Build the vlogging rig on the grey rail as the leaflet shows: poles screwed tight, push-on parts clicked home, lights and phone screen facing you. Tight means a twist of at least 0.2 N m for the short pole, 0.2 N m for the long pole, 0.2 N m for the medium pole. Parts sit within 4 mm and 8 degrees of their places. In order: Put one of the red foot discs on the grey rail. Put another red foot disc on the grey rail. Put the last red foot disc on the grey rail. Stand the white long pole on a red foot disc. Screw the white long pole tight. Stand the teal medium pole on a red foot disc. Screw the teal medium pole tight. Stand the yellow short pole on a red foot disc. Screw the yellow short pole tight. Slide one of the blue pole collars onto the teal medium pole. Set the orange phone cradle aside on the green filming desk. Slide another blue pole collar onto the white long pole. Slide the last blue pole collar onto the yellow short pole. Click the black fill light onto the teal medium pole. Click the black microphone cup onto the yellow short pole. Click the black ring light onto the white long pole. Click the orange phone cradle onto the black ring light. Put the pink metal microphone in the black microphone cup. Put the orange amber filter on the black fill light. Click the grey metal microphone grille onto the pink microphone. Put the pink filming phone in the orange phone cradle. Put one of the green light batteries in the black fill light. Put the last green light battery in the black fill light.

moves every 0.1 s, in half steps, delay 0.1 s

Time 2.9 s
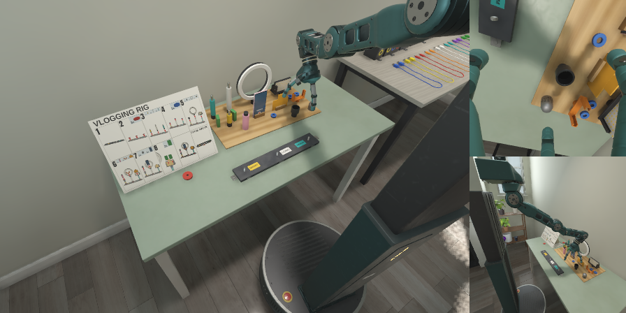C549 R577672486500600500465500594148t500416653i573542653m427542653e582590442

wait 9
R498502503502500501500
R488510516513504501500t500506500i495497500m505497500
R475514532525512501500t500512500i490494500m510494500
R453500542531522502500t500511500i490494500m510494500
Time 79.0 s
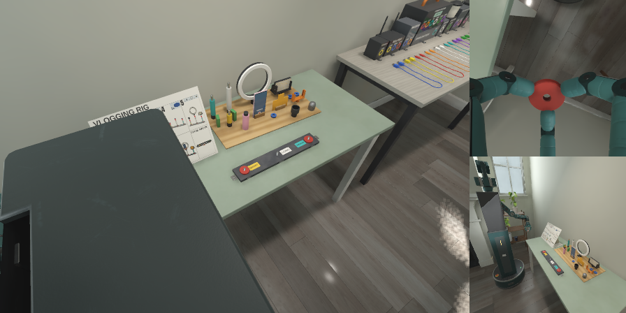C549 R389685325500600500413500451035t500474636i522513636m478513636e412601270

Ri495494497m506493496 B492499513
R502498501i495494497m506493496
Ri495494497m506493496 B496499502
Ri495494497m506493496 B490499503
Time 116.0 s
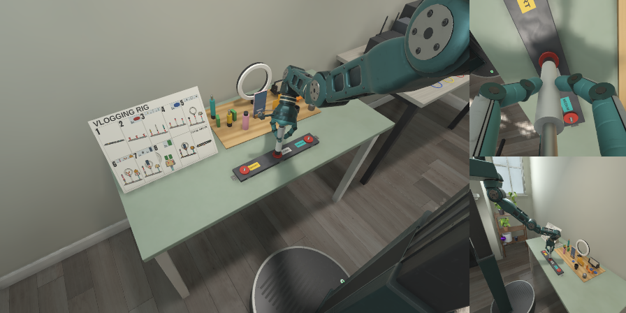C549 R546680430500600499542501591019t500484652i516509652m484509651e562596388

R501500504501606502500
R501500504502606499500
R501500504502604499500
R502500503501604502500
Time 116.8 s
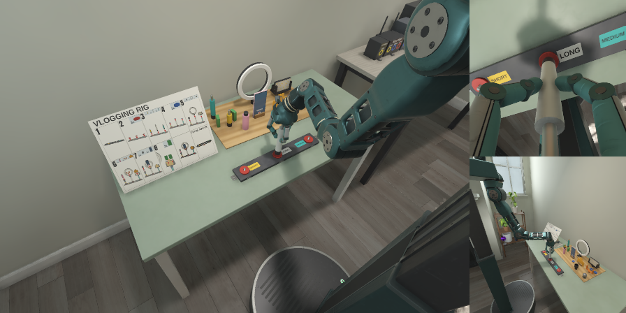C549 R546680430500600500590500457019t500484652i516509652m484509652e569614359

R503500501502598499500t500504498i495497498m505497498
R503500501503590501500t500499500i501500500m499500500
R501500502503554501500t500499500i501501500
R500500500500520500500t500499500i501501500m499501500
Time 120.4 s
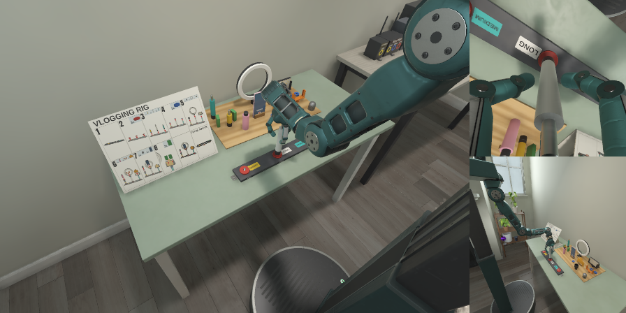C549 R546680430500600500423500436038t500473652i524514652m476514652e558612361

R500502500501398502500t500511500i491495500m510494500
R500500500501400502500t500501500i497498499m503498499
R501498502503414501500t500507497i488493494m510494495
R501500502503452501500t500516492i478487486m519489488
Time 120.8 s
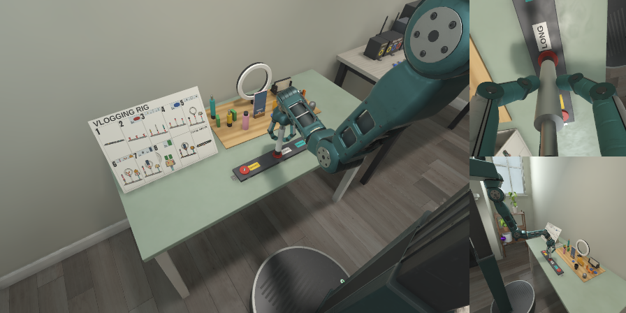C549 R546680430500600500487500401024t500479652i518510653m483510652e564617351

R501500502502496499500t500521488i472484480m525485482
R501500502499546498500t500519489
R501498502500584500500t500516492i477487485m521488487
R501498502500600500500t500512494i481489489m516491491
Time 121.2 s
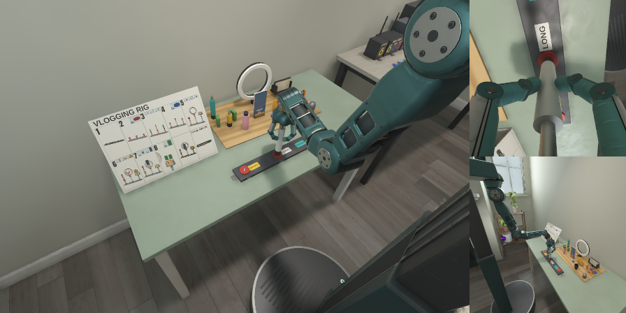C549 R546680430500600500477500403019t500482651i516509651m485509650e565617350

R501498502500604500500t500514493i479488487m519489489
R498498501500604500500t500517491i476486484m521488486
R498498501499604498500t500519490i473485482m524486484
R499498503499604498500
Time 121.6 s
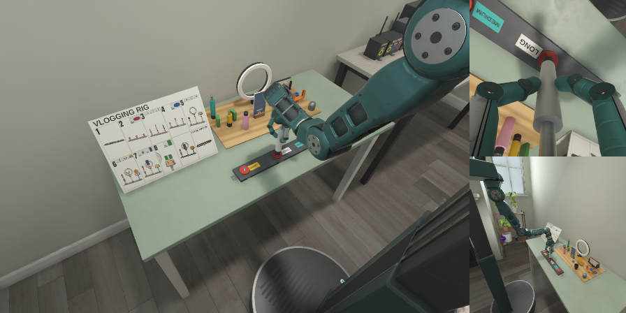C549 R546680430500600501415500447019t500482651i516509651m485509650e559613359

R498498501500604500500
R498498501500604500500
R499498503498604501500
R499498503498604501500
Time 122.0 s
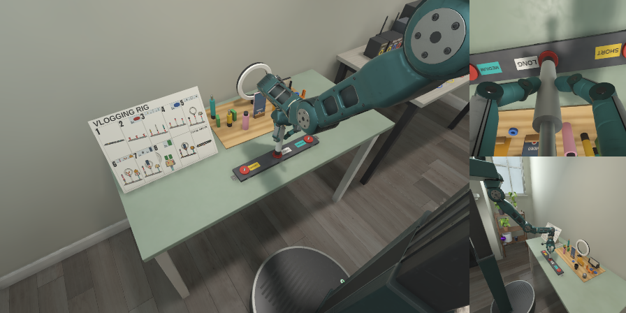C549 R546680430501600501403501522019t500482651i516509651m485509650e553605373

R498498501498604501500
R498498501498604501500
R498498501499604503500
R498498501499604503500
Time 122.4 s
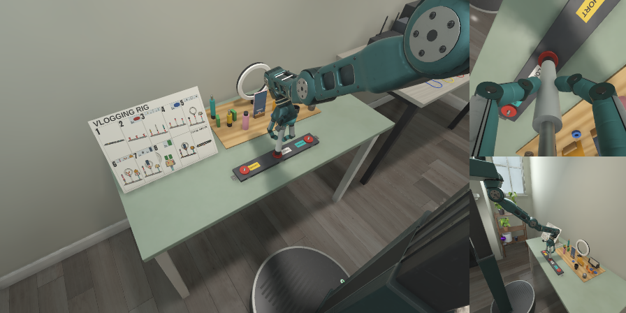C549 R546680430501600500447501585019t500482651i516509651m485509650e553593388

R498498501499604503500
R498498501499604503500
R499498503501604502500
R499498503501604502500
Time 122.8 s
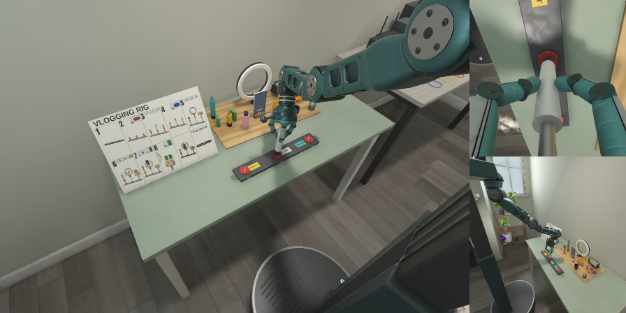C549 R546680430501600499522500598019t500482651i516509651m485509650e560593390

R499498503501604502500
R499500503501604502500
R499498503501604502500
R499498503501604502500
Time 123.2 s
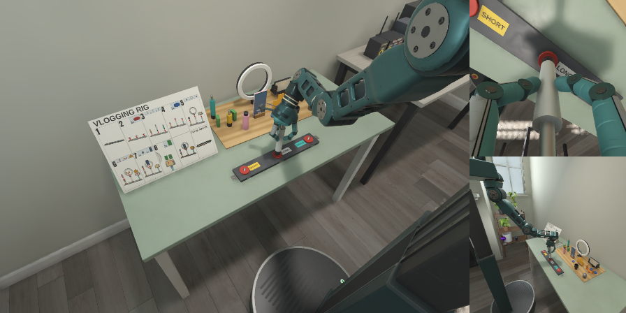C549 R546680430500600499584500554019t500482651i516509651m485509650e567604379

R499500503503604501500
R499500503503604501500
R499498503502604499500
R499498503500604500500
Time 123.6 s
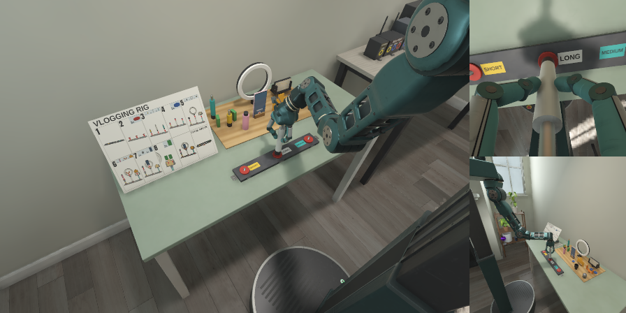C549 R546680430500600500597500478019t500482651i516509651m485509651e569613363

R499500503500602500500t500514493i481489488m518490489
R499500503502598499500t500504498i494497497m506497497
R499498503503590501500t500499500i501500500m499500500
R499498503503558501500t500498500
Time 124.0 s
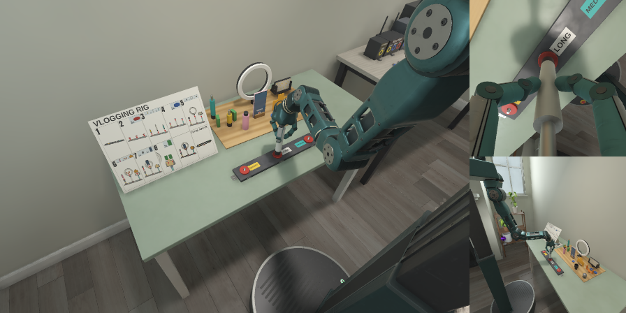C549 R546680430500600500556500417021t500481651i516510652m484509651e568617352

R499500503502522499500t500498500i501501500m499500500
Rt500497500i501501499m499500499
Rt500495501i505503500m496502500
Rt500495501i506503500m495503500
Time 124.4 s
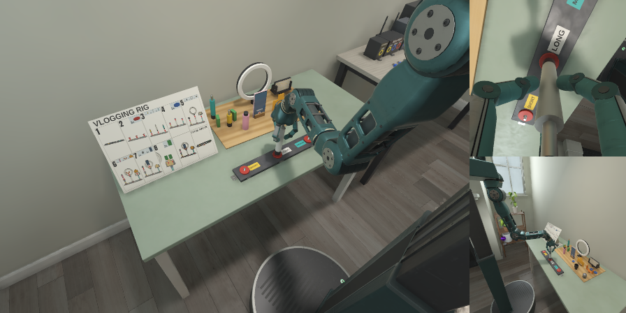C549 R546680431500600501540501408027t500478651i518511652m481511651e567617350

Rt500495501m495503501
R501502497m497502501
R501502494
hold
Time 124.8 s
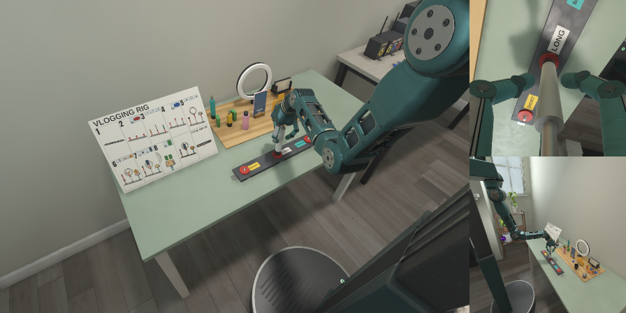C549 R546680430500600501540501409038t500473652i524514652m476514652e567617350

hold
hold
R500500500498462501500
R500500500498422501500
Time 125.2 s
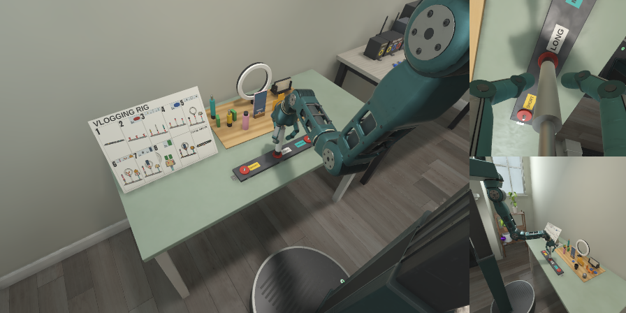C549 R546680430500600500544500410039t500473652i524514652m476514652e568617349

R501500502500404500500
R501500502500398500500
R499500503500396500500
R499498503501396502500
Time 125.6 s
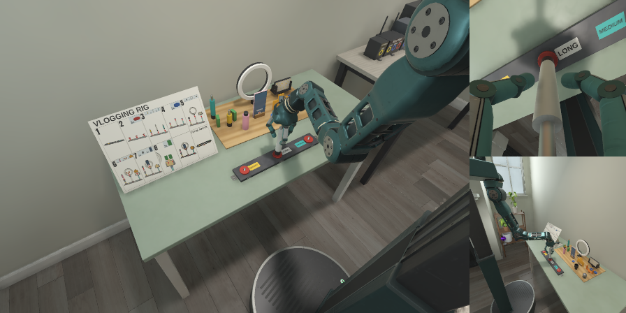C549 R546680430500600500593500462039t500473652i524514652m476514652e569615356

R501498502501396502500
R500500500500398500500
R500500500499398498500
R498498501499396498500
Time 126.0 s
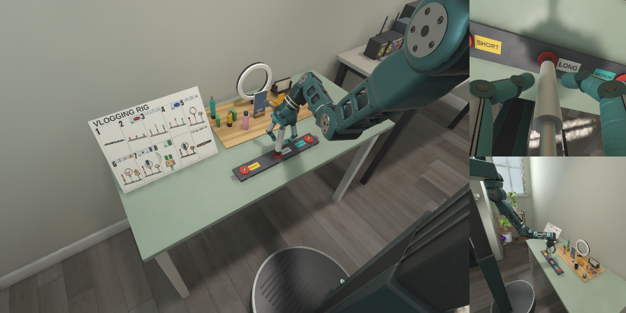C549 R546681430500600500592500538039t500473652i524514652m476514652e569609370

R498498501498396501500
R498500501498396501500
R500500500500398500500
R499498498500398500500
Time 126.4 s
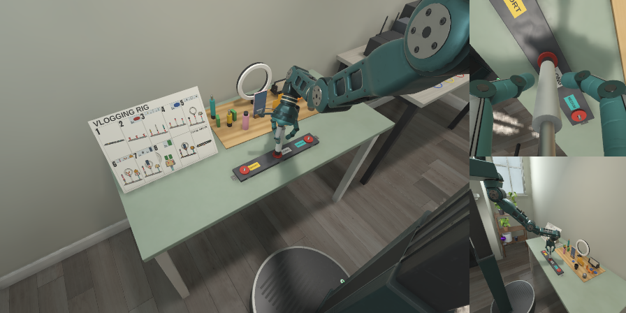C549 R546680430500600500538500593039t500473652i524514652m476514652e564598385

R499498498500396500500
R497498499500396500500
R497500499499398498500
R498500501502398499500
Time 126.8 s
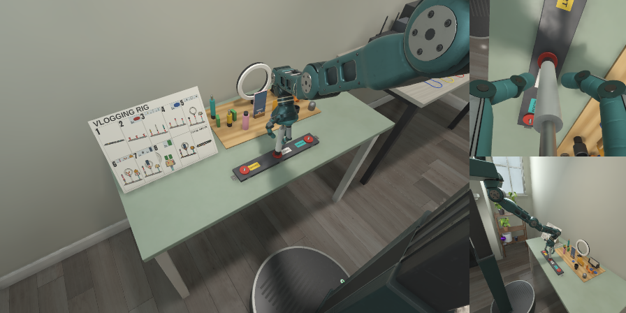C549 R546680430500600500461500592039t500473652i524514652m476514652e556591391

R500500500500396500500
R501500497499396498500
R501500497502398499500
R501500497502398499500
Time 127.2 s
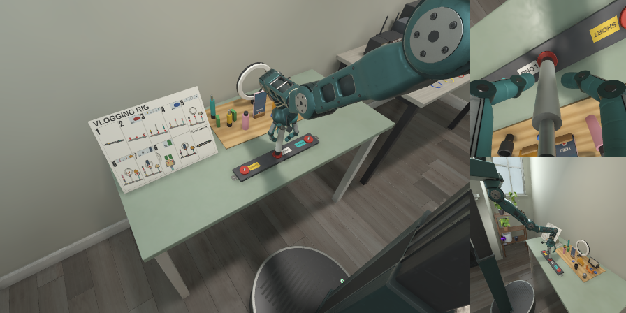C549 R546680430500600500407500538039t500473652i524514652m476514652e552599381

R501500497500398500500
R499500498500396500500
R502500499500396500500
R502500499500398500500t500501500m501499500
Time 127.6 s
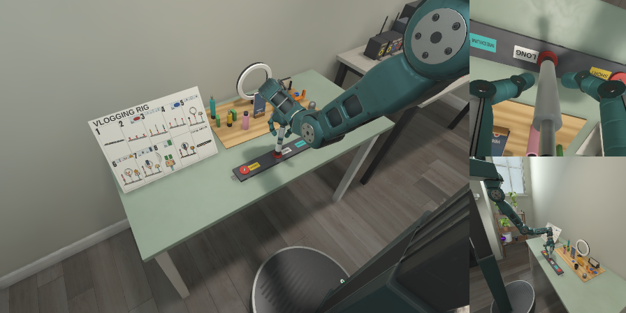C549 R546680430500600500408500461039t500473652i524514652m476514652e555610366

R501500497500398500500t500507500i495497500m506497500
R501500497500398500500t500511500i491495500m510494500
R500500500501400502500t500507500i491495500
R501500502501404502500t500499500i496498500m504497500
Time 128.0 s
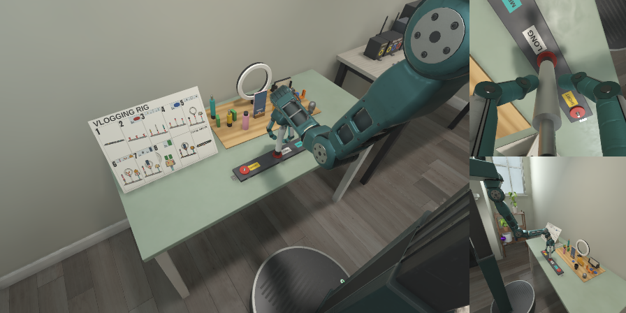C549 R546680430500600499461500408025t500480653i519511652m482510653e562616354

R501500502503430501500t500501499i499500500m501500500
R501500502503470501500t500512495i489494494m512493494
R502502499500518500500t500520491i478487487m523487486
R502502499499566498500t500524487i471483480m529483479
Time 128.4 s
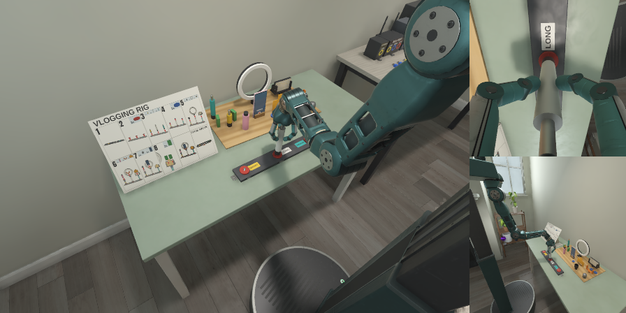C549 R546680430500600501499501400021t500482652i517510652m484509653e566617349

R500500500499592498500i472484481
R499500498500602500500
R499500498500604500500t500522488
R500500500500604500500
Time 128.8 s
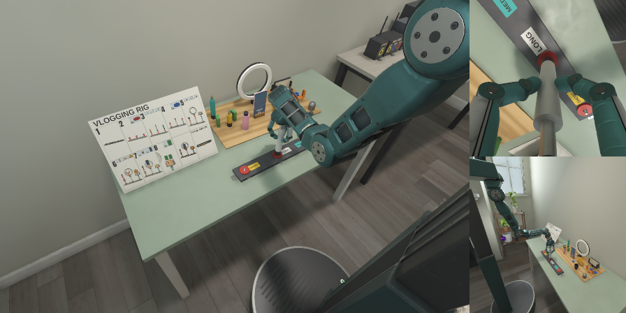C549 R546680430500600500436500424019t500482652i516509652m485509652e561615355

R500500500500604500500
R499500498500602500500
R499500498498602501500
R500500500498604501500
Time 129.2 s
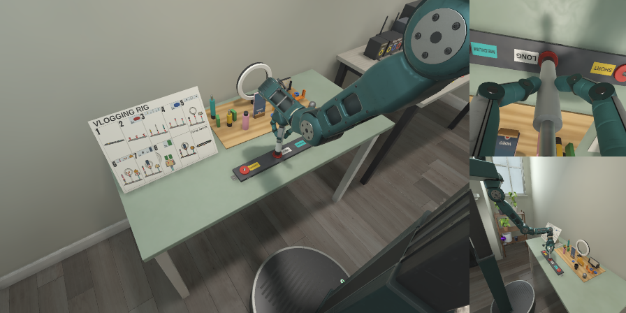C549 R546680430500600501400500491019t500482652i516509652m485509652e555609367

R500500500497604499500
R500500500499602498500
R500500500500604500500
R500500500500604500500
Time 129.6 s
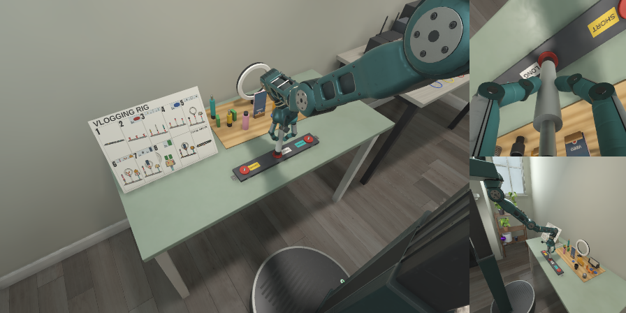C549 R546680430501600500423501564019t500482652i516509652m485509652e552598383

R500500500500604500500
R500500500500602500500
R500500500501602502500
R500500500501604502500
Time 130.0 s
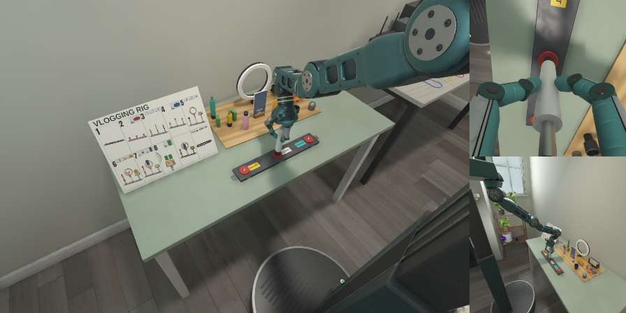C549 R546680430501600500491501600019t500482652i516509652m485509652e556591392

R500500500501604502500
R498500501500602500500
R500500500500602500500
R500500500501604502500
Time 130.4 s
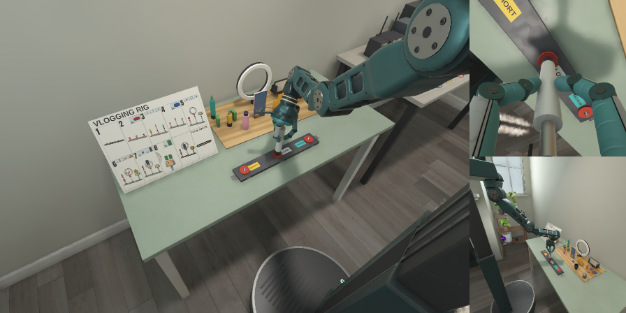C549 R546680430501600499564500577019t500482652i516509652m485509652e564600383

R500500500501604502500i473485482
R500500500500602500500
R500500500500602500500
R500500500500604500500
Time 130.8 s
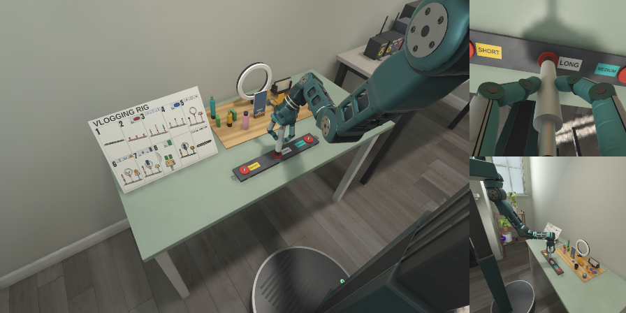C549 R546680430500600499600500509019t500482652i516509652m485509652e569610369

R500500500502604499500
R500500500502602499500
R500500500500602500500t500512495i485492493m515492492
R500500500500598500500t500501500i499500500m501500500
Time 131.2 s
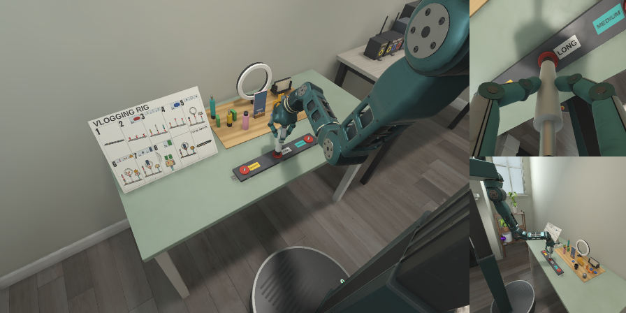C549 R546680430500600500577500436019t500482652i516509652m485509652e569616355

R500500500503580501500t500499500i501500500m499500500
R500500500503542501500t500499500i501501500m499501500
R500502500500512500500t500498499i501501499m499501499
Rt500498499i502501499m499501499
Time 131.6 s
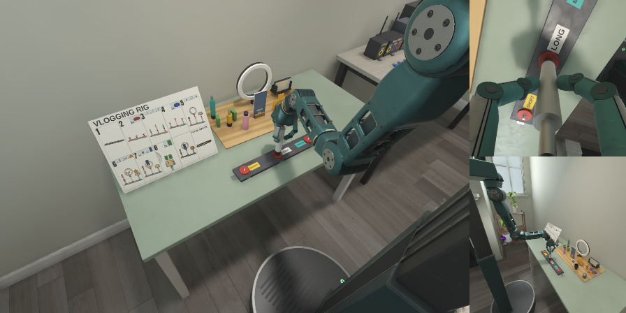C549 R546680430499600501541501409024t500480652i518510653m482510653e568617349

Rt500492500i506503500m493504500
Rt500493501m492505500
Rm495503500
hold
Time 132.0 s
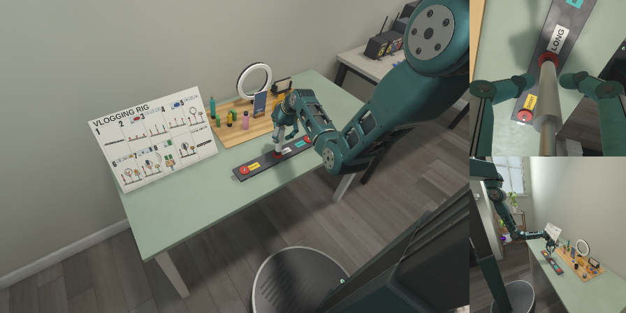C549 R546680430500600501540501409037t500473652i523513652m476514652e568617349

R500498500
hold
hold
R500500500500462500500
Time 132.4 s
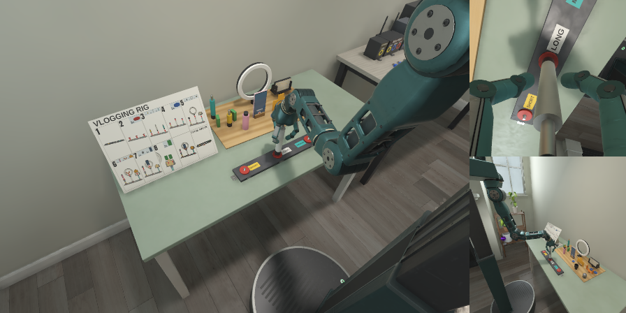C549 R546680430500600501540501409039t500472653i524514652m475514652e568617349

R500500500499422498500
R500500500500404500500
R501500502500398500500
R501500502500396500500
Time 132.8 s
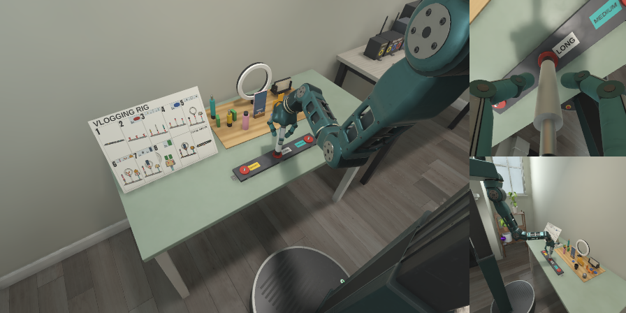C549 R546680430500600500588500453039t500472653i524514652m475514652e569615356

R499500503498396501500
R499500503498396501500
R501498502500396500500
R500498500500396500500
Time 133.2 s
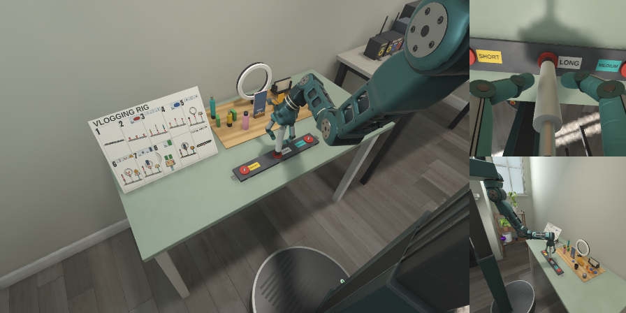C549 R546680430500600500598500520039t500472653i524514652m475514652e569611367

R500500500498396501500
R500500500498398501500
R498498501500398500500
R498498501500398500500
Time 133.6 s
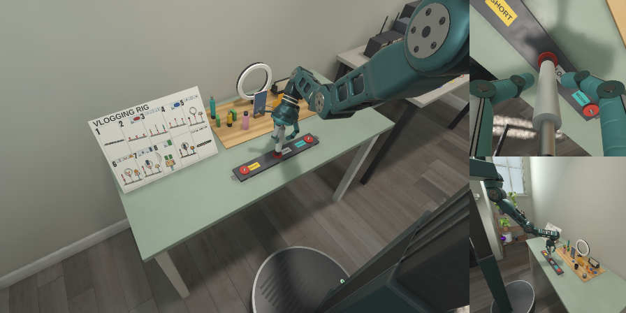C549 R546680430500600500555500583039t500472653i524514652m475514652e565601382

R497498499500396500500
R499498498500396500500
R499500498500396500500
R499500498499398498500
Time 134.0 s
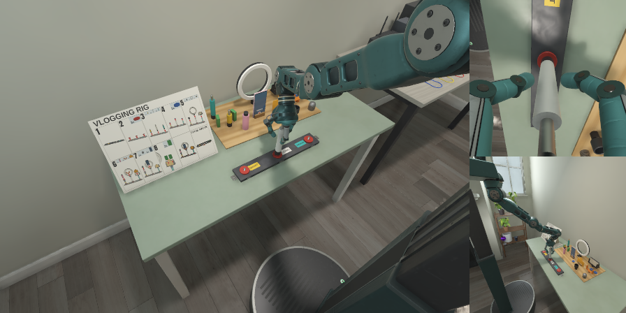C549 R546680430499600500480500598039t500472653i524514652m475514652e558592391

R499500498501398497500
R500500500502396499500
R499500498500396500500
R499500498500398500500
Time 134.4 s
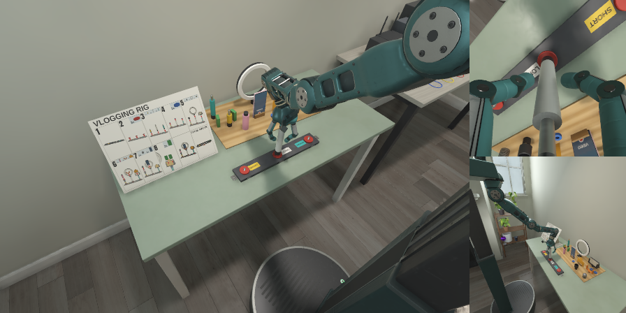C549 R546680430500600500416500555039t500472653i524514652m475514652e553597384

R499500498500398500500
R502500499500398500500
R502500499502398499500
R501500497502396499500
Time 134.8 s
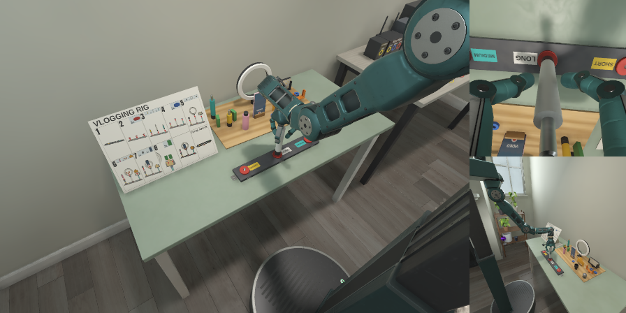C549 R546680430500600500402500480039t500472653i524514652m475514652e554607370

R501500497500396500500t500502500i499499500m501499500
R501500497500398500500t500508500i494496500m506497500
R500500500500398500500t500511500i490494500m510494500
R500500500500398500500t500502499i498499499m503498499
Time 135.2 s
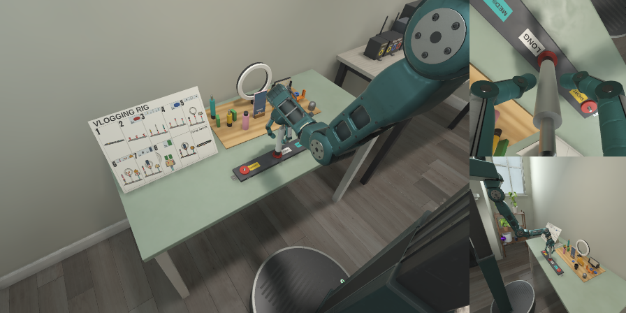C549 R546680430500600500445500417031t500477653i521512653m478513652e560615356

R502500499501402502500t500508496i490494495m510494495
R501500502503432501500t500516492i481489488m518490489
Rt500523488i473484482m525485483
R500500500500524500500t500517492i479488487m520488488
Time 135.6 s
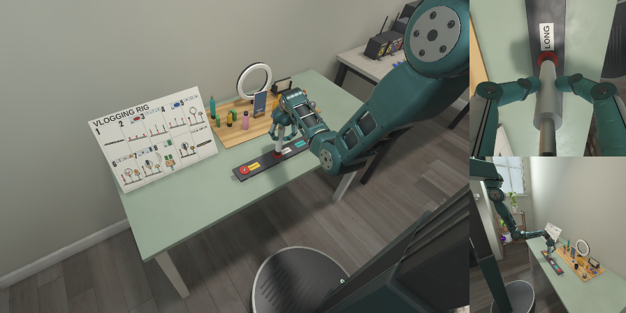C549 R546680430500600501500501400020t500482651i516509651m484509650e565617349

R500500500498568501500t500513493i483490490m516491491
R500500500500594500500
R500500500500602500500t500515493i482489490m518490490
R500500500500604500500t500517491i479488487m520488487
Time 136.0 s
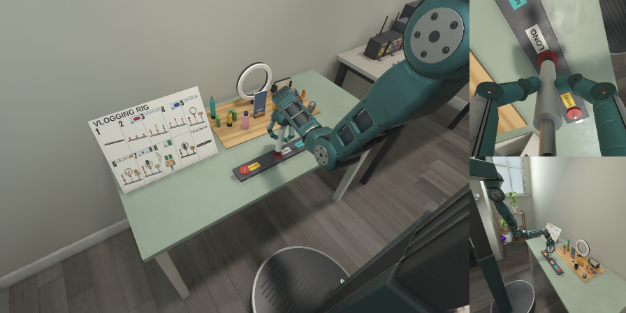C549 R546680430500600500450500413020t500482651i516509651m484509650e563616353

R498500501499604498500t500519490i476487485m523487485
R498500501499604498500t500520489i475486484m524486484
R498500501500604500500
R498500501500604500500
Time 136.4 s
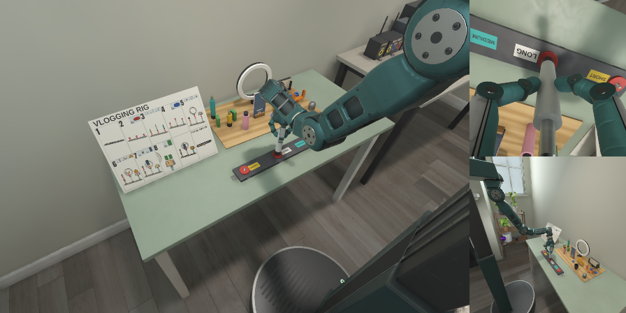C549 R546680430500600500403500474019t500482651i515509651m485509650e556611364

R498500501500602500500
R498500501498602501500
R498500501498604501500
R499500503498604501500
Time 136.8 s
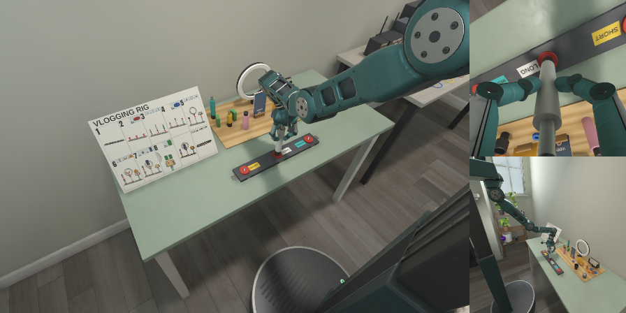C549 R546680430500600500413500550019t500482651i515509651m485509650e552601379

R500500500500604500500
R500500500500604500500
R500500500500604500500
R501500502501604502500
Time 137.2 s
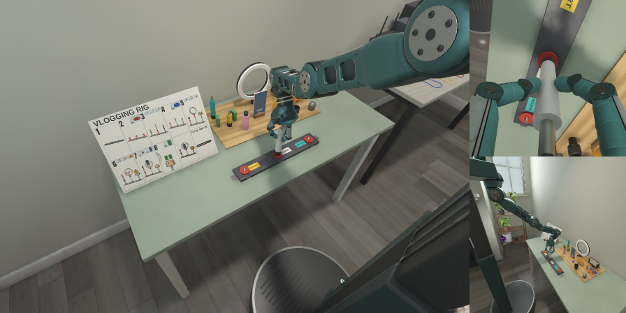C549 R546680430501600499474501597019t500482651i515509651m485509650e555591391

R501500502501602502500
R500500500500602500500
R500500500500604500500
R500500500501602502500
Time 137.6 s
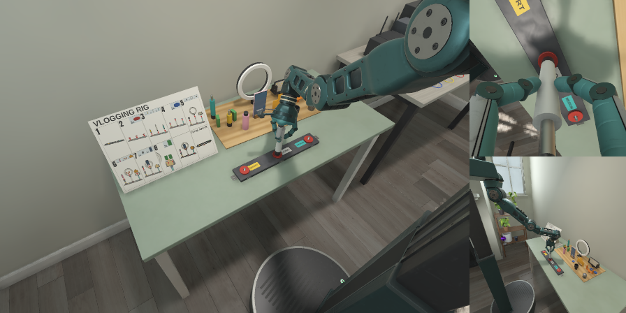C549 R546680430500600499550500587019t500482651i515509651m485509650e563597386

R500500500501602502500
R500500500500604500500
R500500500500604500500
R500500500500602500500
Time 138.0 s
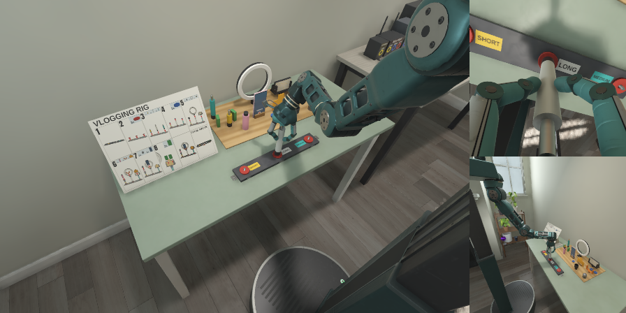C549 R546680430500600500599500517019t500482651i515509651m485509650e569610369

R500500500500602500500
R500500500502602499500
R500500500502604499500t500519490i477487485m523486485
R500500500500602500500t500509496i488494494m512493494
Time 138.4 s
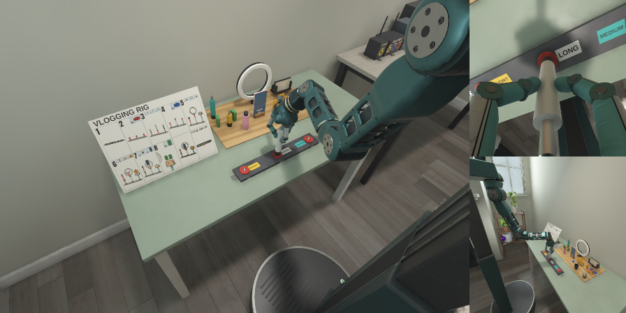C549 R546680430500600500587500451019t500482651i515509651m485509650e569615358

R500500500500596500500t500499500i499500500m501500500
R498500501503576501500i501500500m499500500
R498500501503538501500t500499500i501501500m499501500
Rt500498499i501501499m499501499
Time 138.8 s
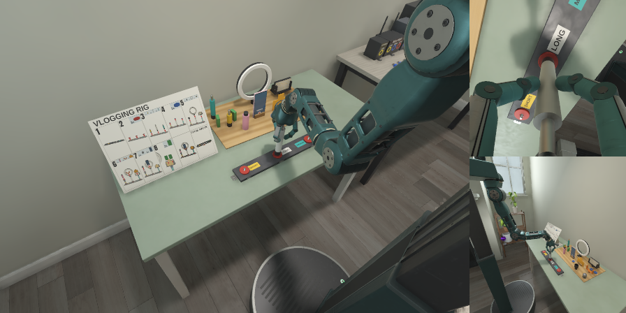C549 R546680430500600501542501409023t500480651i517510652m482510651e568617350

Rt500497500i502501500m498501500
Rt500494500i505503500m495503500
Rt500495501i505503501m494503501
R501500497500484500500t500496501m496502501
